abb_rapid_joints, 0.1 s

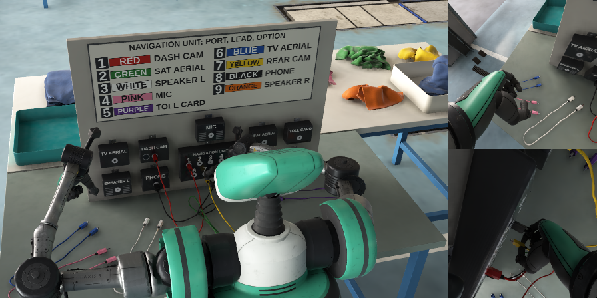R joints 93 26 -87 74 -90 63 -34, 639 7 85, 24 84 -48, 2 -50 -86, 1, tips 18 35 107, 18 57 109, 7 45 63, -10 43 55, -22 42 50. L joints 137 92 -104 117 -99 89 -98, 460 397 246, 11 -41 -91, -61 -74 26, 12, tips 17 -28 107, 17 -66 108, 6 -44 75, -10 -40 66, -22 -39 59. Torso joints 204. Base. Camera -829 368 1272, 79 -23 -57, -25 -97 3
T_ROB_R: MoveAbsJ [92.6,26.4,-87.3,74.3,-90.1,63.2,-34.1], vmax, fine, tool0;
T_ROB_R: g_MoveTo 0.9;
T_ROB_R: Set_thumb [17.9,34.8,106.8];
T_ROB_R: Set_index [18.4,56.7,109.2];
T_ROB_R: Set_middle [6.7,44.8,63.0];
T_ROB_R: Set_ring [-9.8,43.4,55.3];
T_ROB_R: Set_little [-21.8,41.7,50.5];
T_ROB_L: MoveAbsJ [136.7,92.5,-103.5,116.7,-98.7,89.4,-97.6], vmax, fine, tool0;
T_ROB_L: g_MoveTo 11.9;
T_ROB_L: Set_thumb [17.5,-27.9,106.6];
T_ROB_L: Set_index [17.4,-66.0,107.5];
T_ROB_L: Set_middle [6.3,-43.6,74.7];
T_ROB_L: Set_ring [-10.1,-40.5,66.2];
T_ROB_L: Set_little [-21.6,-38.9,59.4];
Set_torso [204.0];
Set_base [0.0,0.0,0.0];

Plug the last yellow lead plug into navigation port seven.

T_ROB_R: MoveAbsJ [92.6,29.2,-87.8,80.1,-91.3,63.0,-30.8], vmax, fine, tool0;
T_ROB_R: g_MoveTo 0.0;
T_ROB_R: Set_thumb [20.4,56.3,92.6];
T_ROB_R: Set_index [23.3,35.6,93.1];
T_ROB_R: Set_middle [6.7,44.7,63.0];
T_ROB_R: Set_ring [-9.9,43.6,54.9];
T_ROB_R: Set_little [-21.1,40.8,51.1];
T_ROB_L: MoveAbsJ [136.6,92.3,-103.6,116.5,-98.7,89.3,-97.7], vmax, fine, tool0;
T_ROB_L: g_MoveTo 11.7;
T_ROB_L: Set_thumb [17.4,-27.5,106.5];
T_ROB_L: Set_index [16.8,-66.7,107.3];
T_ROB_L: Set_middle [6.2,-43.3,75.1];
T_ROB_L: Set_ring [-10.1,-40.5,66.0];
T_ROB_L: Set_little [-21.3,-39.4,58.9];
Set_base [-0.4,-0.1,0.0];
